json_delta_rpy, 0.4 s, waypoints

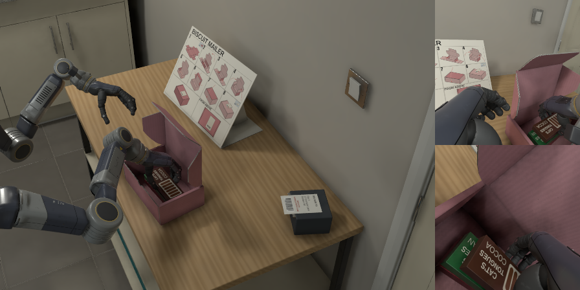R 602 -10 877, 6 -25 -97, 99 14 2, 50, tips 15 14 124, 21 79 125, 4 80 125, -12 78 122, -27 76 110. L 540 202 1020, 4 -72 -70, -98 11 -17, 72, tips 15 -3 125, 21 -90 126, 4 -90 125, -13 -91 121, -27 -90 109. Base. Camera 216 -1198 2092, 33 68 -65, 90 -44 0

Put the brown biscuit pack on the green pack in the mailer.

{"right": {"position": {"x": -0.3, "y": -1.9, "z": 0.2}, "grip": 0.37, "thumb": {"thumb_x": 1.2, "thumb_y": 19.2, "thumb_z": -2.8}, "index": {"index_x": -0.3, "index_y": -12.3, "index_z": -1.9}, "middle": {"middle_x": 0.0, "middle_y": -5.1, "middle_z": -0.9}, "ring": {"ring_x": -0.4, "ring_y": -2.1, "ring_z": 0.3}}, "left": {"position": {"x": -0.1, "y": -0.1, "z": 0.1}, "rotation": {"roll": 0.1, "pitch": 0.0, "yaw": 0.0}, "thumb": {"thumb_x": 0.2, "thumb_y": 0.0, "thumb_z": 0.0}, "index": {"index_x": 0.0, "index_y": -0.2, "index_z": 0.0}, "middle": {"middle_x": 0.0, "middle_y": -0.2, "middle_z": 0.0}, "ring": {"ring_x": 0.0, "ring_y": -0.3, "ring_z": 0.0}, "little": {"little_x": -0.4, "little_y": -1.7, "little_z": -0.2}}}
